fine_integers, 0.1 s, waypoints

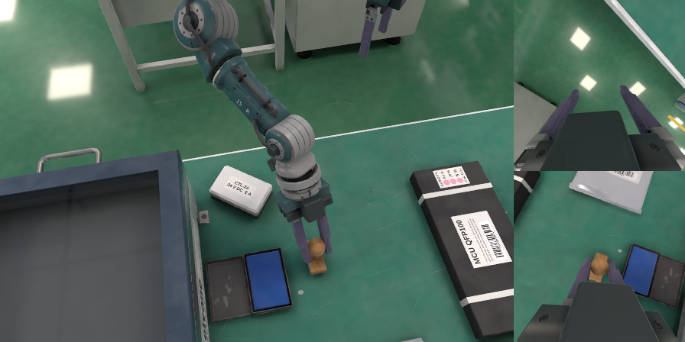R 385 -473 51, 43 -25 -87, -50 -87 0, 29. L 241 -4 112, 0 0 -100, 0 -100 0, 80. Camera 473 -721 753, -33 39 -86, 81 58 -5
38494,-47260,5122,28157,-7503,7484,2925,24134,-411,11214,-31413,-11,0,8000

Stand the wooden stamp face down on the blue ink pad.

38095,-48088,7066,28151,-7488,7493,8,24107,-405,11216,-31414,-10,0,8000
